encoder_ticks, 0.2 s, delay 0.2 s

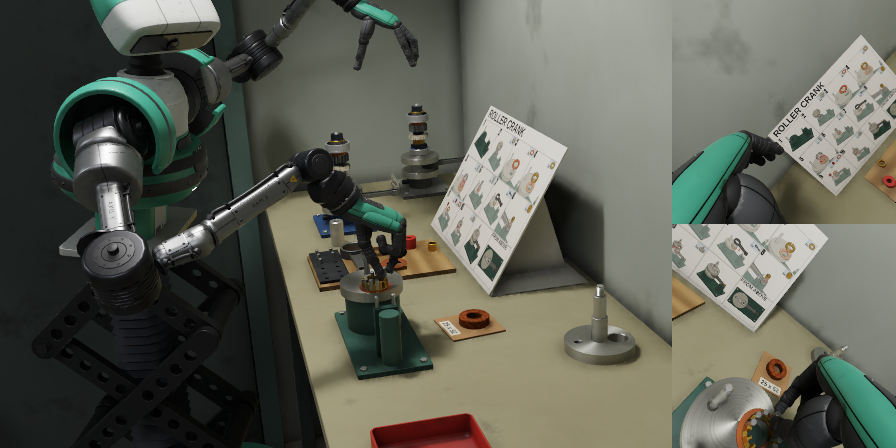R joints 29 60 -21 125 51 -73 26, 487 -231 127, 3 1 -100, 96 27 3, 0, tips 15 37 124, 16 55 125, 6 43 68, -10 42 60, -22 40 54. L joints 105 71 -60 112 82 -94 38, 480 294 384, 0 -1 -100, -100 1 0, 96, tips 15 12 123, 21 -106 124, 4 -106 125, -13 -107 122, -28 -104 102. Torso joints 228. Base. Camera 581 -1564 660, -12 94 -32, 99 10 -8
2377,2727,1814,3468,2628,1220,2347,0,15,37,124,16,55,125,6,43,68,-10,42,60,-22,40,54,3243,2857,1368,3319,2983,977,2476,96,15,12,123,21,-106,124,4,-106,125,-13,-107,122,-28,-104,102,228,0,0,2048

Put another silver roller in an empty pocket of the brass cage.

2370,2726,1812,3467,2622,1226,2348,0,16,42,123,17,51,124,6,43,68,-10,42,60,-21,40,54,3243,2856,1368,3318,2983,977,2476,96,15,12,123,21,-106,124,4,-106,125,-13,-107,122,-28,-104,102,228,0,0,2048
